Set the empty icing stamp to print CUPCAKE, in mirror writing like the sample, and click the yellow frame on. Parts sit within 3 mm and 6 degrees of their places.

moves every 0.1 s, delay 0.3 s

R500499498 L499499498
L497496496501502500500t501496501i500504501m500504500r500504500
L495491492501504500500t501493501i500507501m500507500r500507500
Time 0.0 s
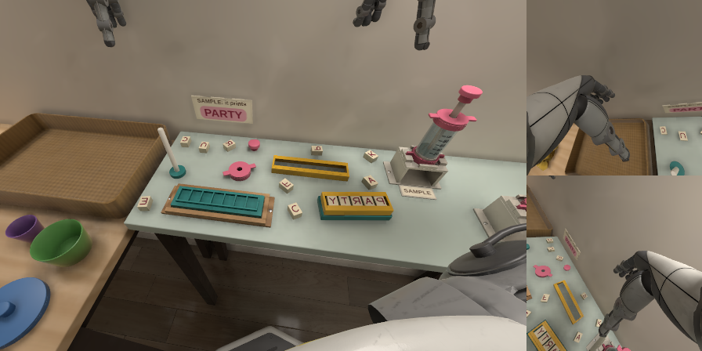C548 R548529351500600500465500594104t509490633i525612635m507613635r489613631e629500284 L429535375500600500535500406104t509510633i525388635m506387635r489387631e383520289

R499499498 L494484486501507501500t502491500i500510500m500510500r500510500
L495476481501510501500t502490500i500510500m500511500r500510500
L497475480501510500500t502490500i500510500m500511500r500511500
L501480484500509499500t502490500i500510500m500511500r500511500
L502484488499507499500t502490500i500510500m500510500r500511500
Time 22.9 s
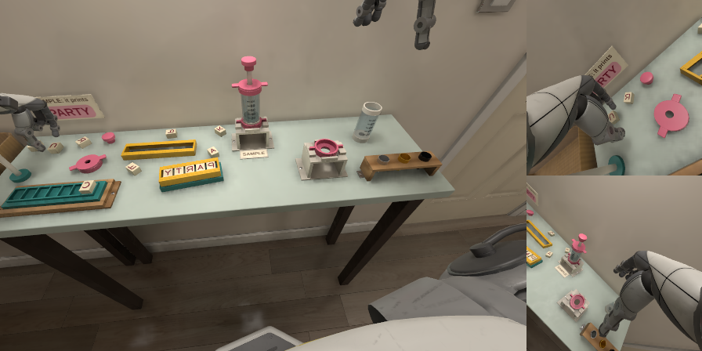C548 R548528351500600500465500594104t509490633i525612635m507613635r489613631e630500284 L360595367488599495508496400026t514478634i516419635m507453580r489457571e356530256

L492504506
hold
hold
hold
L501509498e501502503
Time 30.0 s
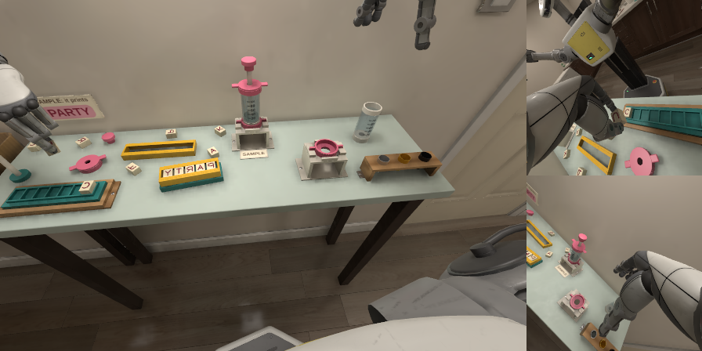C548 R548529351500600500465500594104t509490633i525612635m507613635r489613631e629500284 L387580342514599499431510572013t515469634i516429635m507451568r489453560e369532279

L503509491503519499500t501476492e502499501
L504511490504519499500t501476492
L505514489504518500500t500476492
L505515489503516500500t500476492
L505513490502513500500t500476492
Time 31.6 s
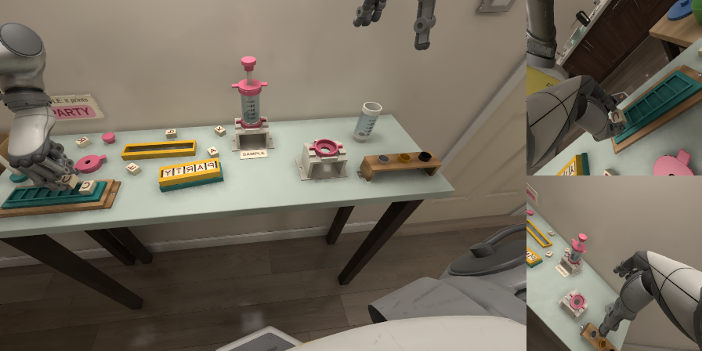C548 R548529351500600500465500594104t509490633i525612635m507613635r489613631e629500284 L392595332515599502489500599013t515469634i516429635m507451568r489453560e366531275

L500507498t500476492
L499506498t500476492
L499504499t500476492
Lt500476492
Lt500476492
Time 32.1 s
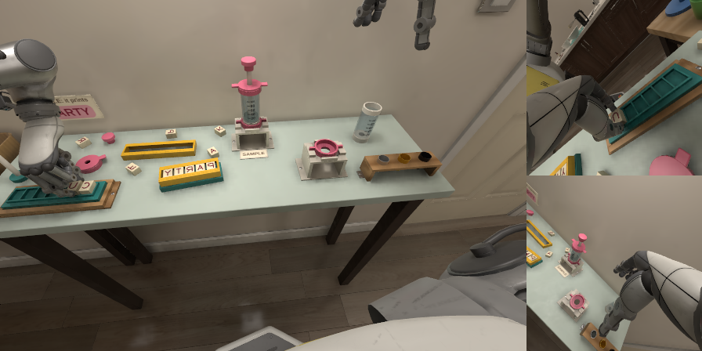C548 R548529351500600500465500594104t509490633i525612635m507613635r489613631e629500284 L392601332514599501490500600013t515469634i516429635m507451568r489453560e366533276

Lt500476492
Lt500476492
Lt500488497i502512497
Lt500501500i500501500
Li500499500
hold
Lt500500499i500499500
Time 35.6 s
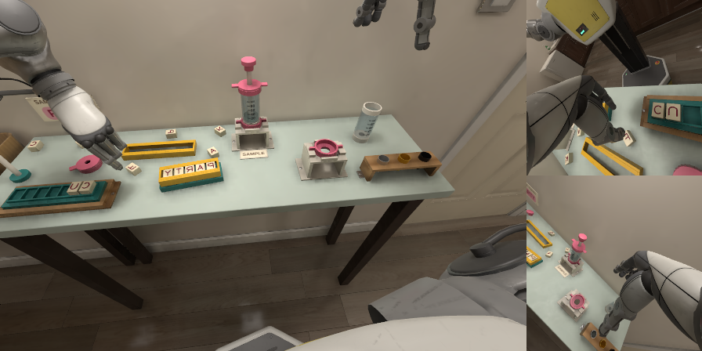C548 R548529351500600500465500594104t509490633i525612635m507613635r489613631e629500284 L415590345502599516423491563026t514478634i516420635m507453580r489457571e368524276

L512500535505482498500
L511502535505482498500
L510504535505482497500
L508506534505481497500
L508507533505481497500e511506512
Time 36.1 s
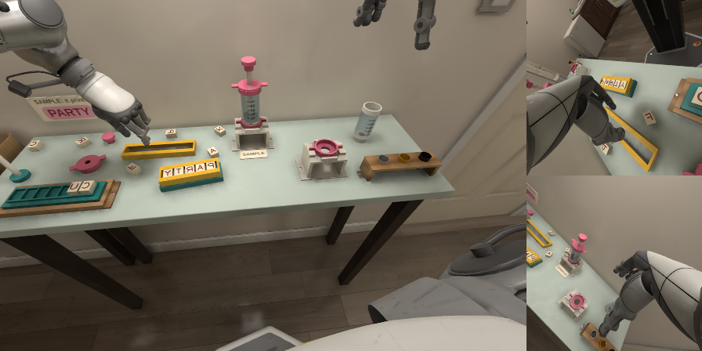C548 R548529351500600500465500594104t509490633i525612635m507613635r489613631e629500284 L422590361498598521407491537026t514478634i516420635m507453580r489457571e374524282

L508509531505482496500e512504512
L507509526504484496500
L505508519503487497500
L504508514502490498500
L503510512502491498500
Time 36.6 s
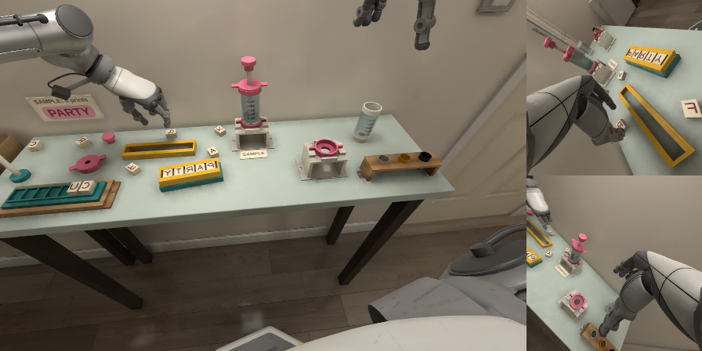C548 R548529351500600500465500594104t509490633i525612635m507613635r489613631e629500284 L427593381495596527400495500026t514478634i516420635m507453580r489457571e380527289

L502508509502493498500
L500503504
L500500500501499500500
hold
hold
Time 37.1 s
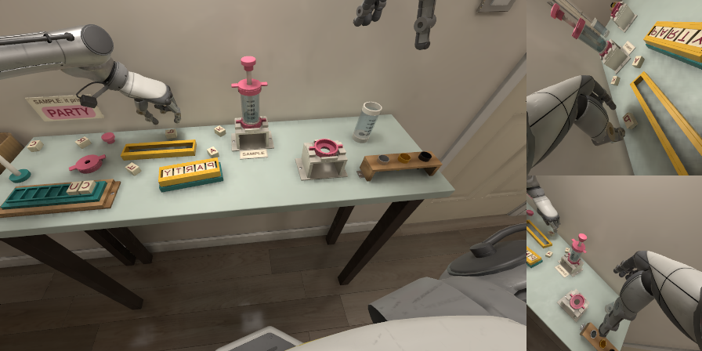C548 R548528351500600500465500594104t509490633i525612635m507613635r489613631e629500284 L429598390494596528402500481026t514478634i516420635m507453580r489457571e383529292

L500508498
L500518498501499500500
L500520498
L499517498e502509504
L500512498
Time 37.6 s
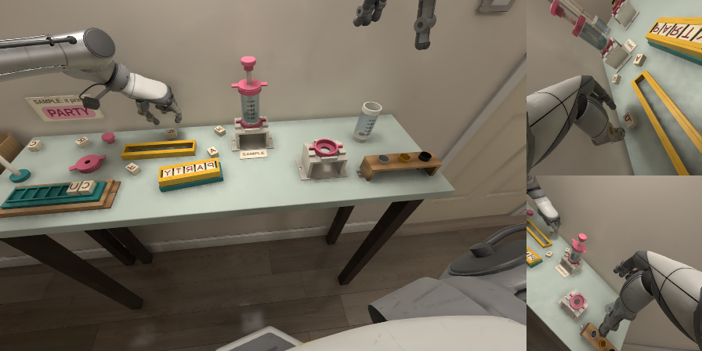C548 R548528351500600500465500594104t509490633i525612635m507613635r489613631e629500284 L430599390494596529402500480026t514478634i516420635m507453580r489457571e383530292

L500506498
L500502498
hold
hold
Lt500497500i500503500
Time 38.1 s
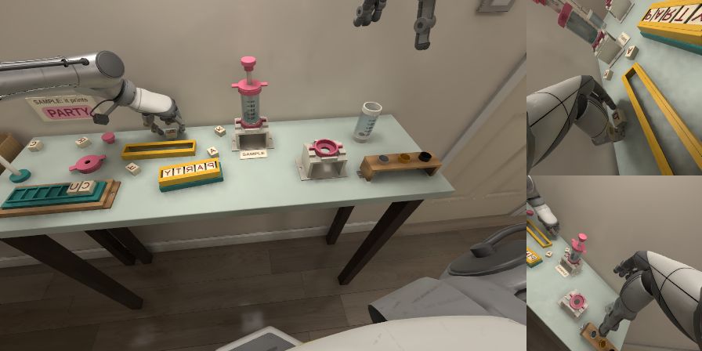C548 R548529351500600500465500594104t509490633i525612635m507613635r489613631e629500284 L430608390494595529402500479026t514478634i516420635m507453580r489457571e383534293

Lt501494500i500506500
Lt502491501i500509500
Lt500498500i500502500
Lt500491498i501510498m500500498r500499498
Lt500497499i500504499m500500501r500499500
Lt501488497i502512497m500500498r500500498
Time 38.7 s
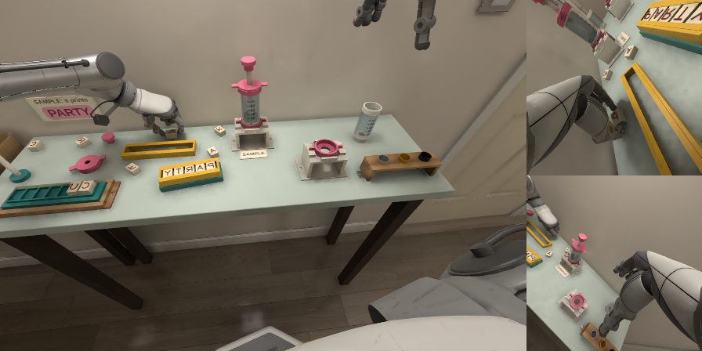C548 R548529351500600500465500594104t509490633i525612635m507613635r489613631e629500284 L430608390494595529402500479020t515474634i516424635m507453580r489457571e383534293

Lt502479494i503520494m500500496r500500497
L499496499t502476492i503524492m500500496
L499491499t502477493i503523492m500500497r500500497
L500485498t502477492m500500497r500500497
L500480498t502477492m500500497r500500497
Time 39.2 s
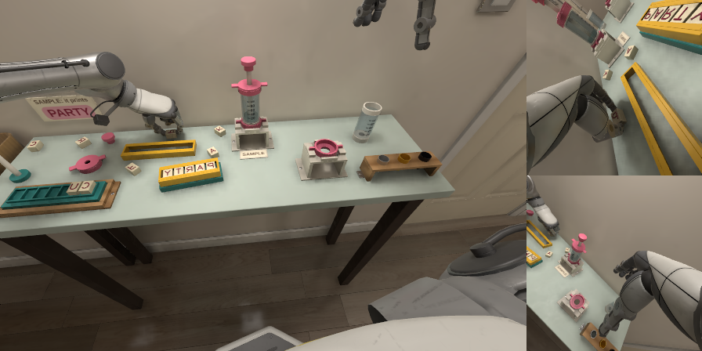C548 R548529351500600500465500594104t509490633i525612635m507613635r489613631e629500284 L430608390494595529402500479013t515470633i517429635m507453577r489456569e383534293

L500483499t502477492m500500497r500499497
L499491499t502477493m500500497r500499497
Lt502477493m500500497r500499497
Lt502477493m500499497
Lt502477493r500499498
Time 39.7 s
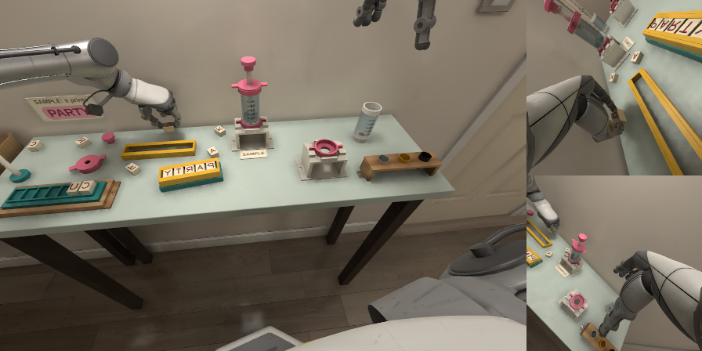C548 R548529351500600500465500594104t509490633i525612635m507613635r489613631e629500284 L430601390494595530402500479012t515469633i517429635m507453573r489456565e382530292

L496496495500499500500t502477492
L488492488499498501500t502477492m500499499r500499499e494490493
L477487480t502477492e485487483
L468482471500500501500t502477492e477485474
L463481464500501501500t502477493
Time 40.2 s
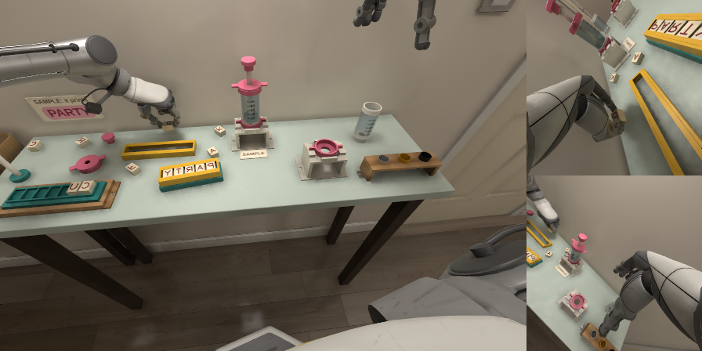C548 R548529351500600500465500594104t509490633i525612635m507613635r489613631e629500284 L429600390494595529402500478012t515469634i517429635m507452568r489454561e382530291

L463481461501501502500t502477493
L465485459501499502500t502477493
L467488456501496501500t502477492e475486456
L468492454501493501500t502477492e478483452
L470495452502489501500t502477492e481482448
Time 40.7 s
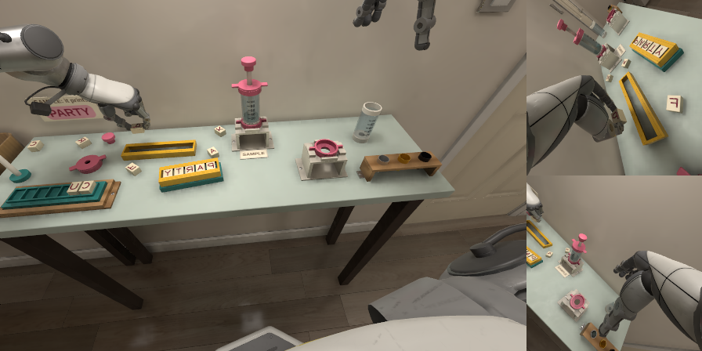C548 R548529351500600500465500594104t509490633i525612635m507613635r489613631e630501284 L413592375491595530403498478013t515469634i517429635m507451568r489454560e369522276

L473499453503486501500t502477492
L477501457503484501500t502477492
L480504463503483500500t502477492
L482506469504483499500t502477493
L484506476504483499500t502477493
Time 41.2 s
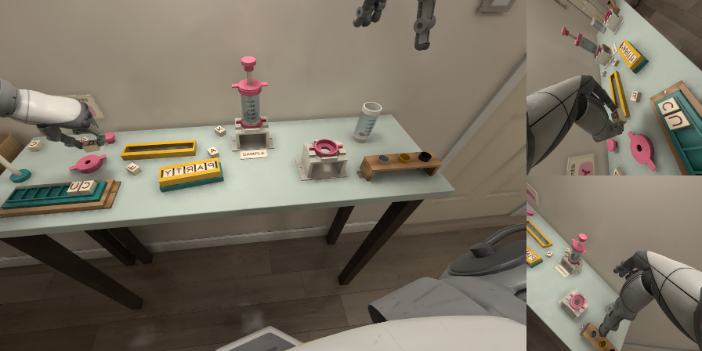C548 R548529351500600500465500594104t509490633i525612635m507613635r489613631e630501284 L397588351484593532407497462013t515469633i517429635m507451568r489454560e358512248

L487506481503483498500t502477492
L490506486502483497500t502477492
L492505491502482497500t502477492
L494503494501482497500t502477492
L496502496501483497500t502477492
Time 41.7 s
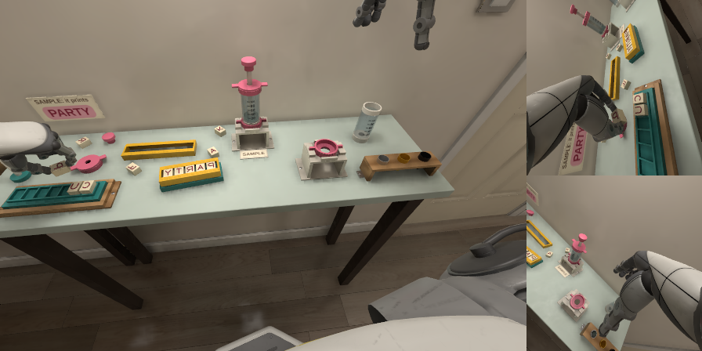C548 R548529352500600500465500594104t509490633i525612635m507613635r489613631e629500285 L387591336475592531424501435013t515469634i517429635m507451568r489454560e353512228

L498500497500483497500t502477492
L499499498499482496500t502477492
L500499499498483497500t502477493
L502499499498483498500t502477493
L503499500498483498500t503477492e502497515
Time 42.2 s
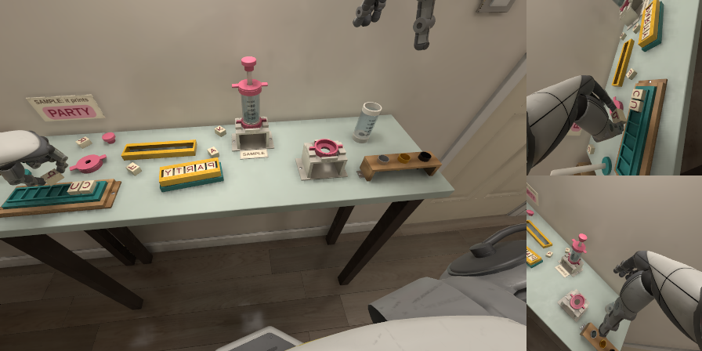C548 R548529352500600500465500594104t509490633i525612635m507613635r489613631e629500285 L384593333471593525446506416013t515469633i517429635m507451568r489454560e350520224

L503499500497483498500t503477492
L503499499497483499500t503477492
L504500499497483499500t503477492
L504501499498485500500t503477492
L503502499498488500500t503477492
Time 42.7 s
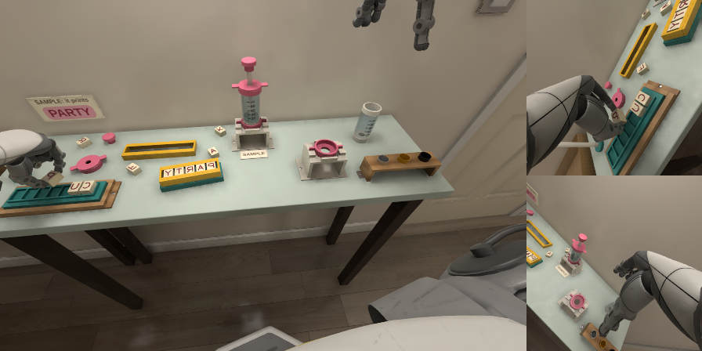C548 R548529352500600500465500594104t509490633i525612635m507613635r489613631e629500285 L384593333471595510479504402013t515469633i517429635m507451568r489454560e351520229

L502503499499490500500t503477492
L502504498500491500500t503477493
L502504498500494500500t503477493
L501502499500497501500t503477492
Lt503477492
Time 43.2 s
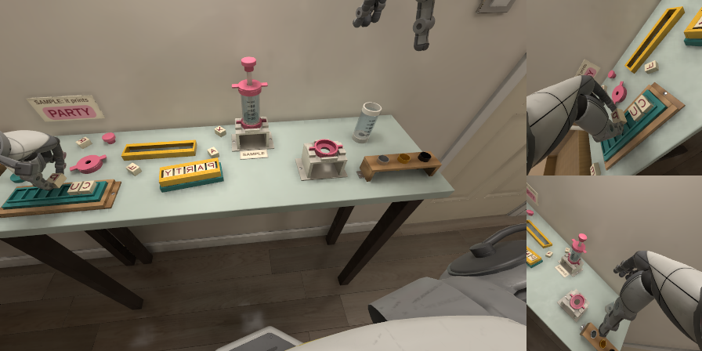C548 R548529352500600500465500594104t509490633i525612635m507613635r489613631e629500284 L386595332471596499505500400013t515469633i517429635m507451568r489454560e352520237

L500499499t503477492
Lt503477492
L500503498t503477492
L500510498500498500500t503477492
L500513499t503477492
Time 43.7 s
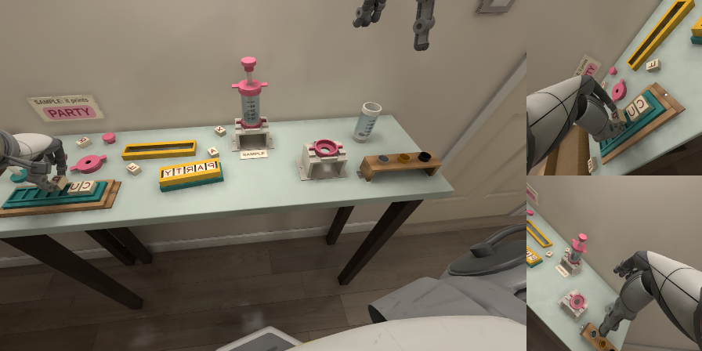C548 R548529352500600500465500594104t509490633i525612635m507613635r489613631e629500284 L386596332470595497511500401013t515469633i517429635m507451568r489454560e352520239

L500510499501499500500t503477492
L500507499t503477492
L500506498t503477492
L500505499t503477492
Lt503477492
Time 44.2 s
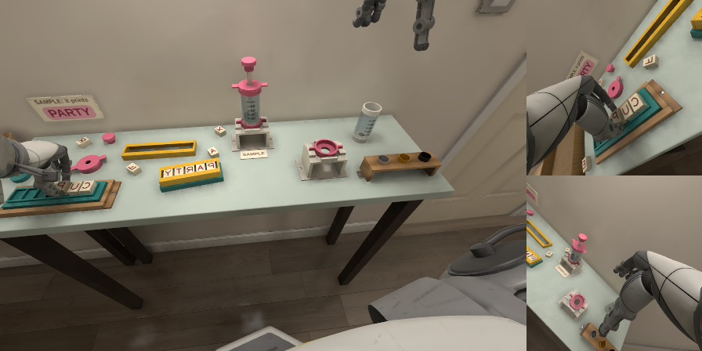C548 R548529352500600500465500594104t509490633i525612635m507613635r489613631e629500284 L386601331470595497513501401013t515469633i517429635m507451568r489454560e352523241

Lt503477492
Lt503477492
Lt503477492
Lt501488497i501512497
Lt500499500i500500501
Lt500501500i500499500
hold
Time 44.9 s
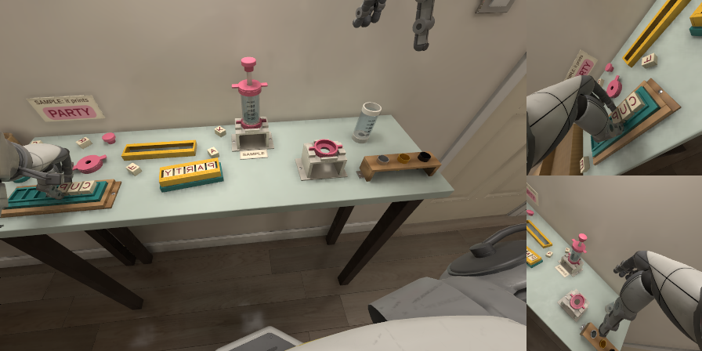C548 R548529352500600500465500594104t509490633i525612635m507613635r489613631e629500285 L386602332470595498513501401013t515469633i517429635m507451568r489454560e351525241

Li500499500
Lt500500499i500499500
Lt500503500i501496500
Li501495500
hold
hold
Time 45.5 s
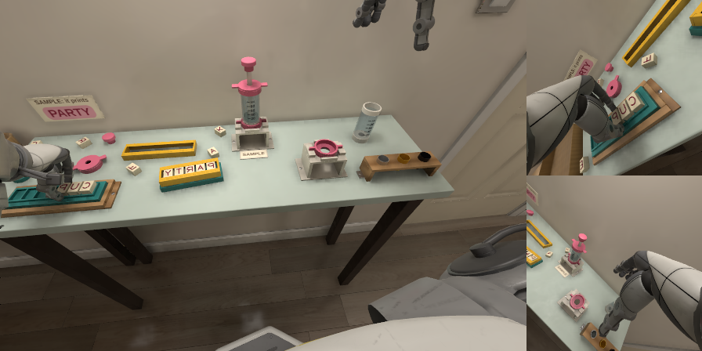C548 R548529352500600500465500594104t509490633i525612635m507613635r489613631e629500285 L386602332470595497513501401016t515472633i517428635m507451568r489454560e351525241

Lt500502500i499500500m500501504r500501504
Lm500501506r500501506
Lm500500506r500501506
Lm500500507r500501506
Lt500500501m500500506r500501505
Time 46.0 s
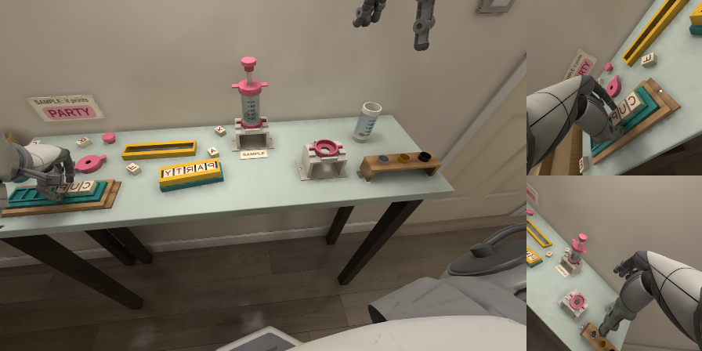C548 R548529352500600500465500594104t509490633i525612635m507613635r489613631e629500284 L386603332470595497513501401021t514475634i518423635m507451568r489454560e352525241

L500493499t500503501i500497501m500501505r500501504
L499482499e503488497
L492477508499497499500
L479479523498494498500
L468485535497491497500
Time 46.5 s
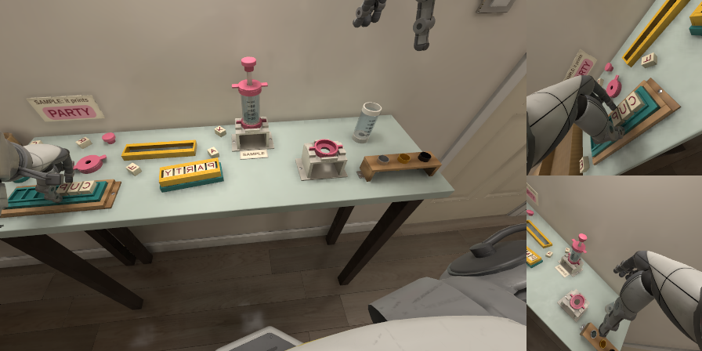C548 R548529352500600500465500594104t509490633i525612635m507613635r489613631e629500284 L386602332470595497513501401023t514477634i517422635m507453579r489456570e352524241

L462491539497490496500
L460495539498491494500e508498523
L459497537499494492500e508500523
L459498536500497491500
L458500535501500491500
